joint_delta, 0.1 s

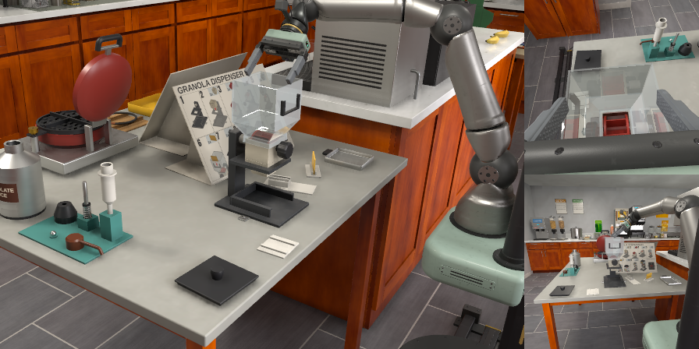R joints 1 20 20 74 42 73 100, 550 290 363, 1 76 -65, 100 -1 0, 110. Torso joints 376. Base. Camera -173 1480 709, 48 -78 -41, -84 -54 4

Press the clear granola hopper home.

R498504500511497492495500 B500500500
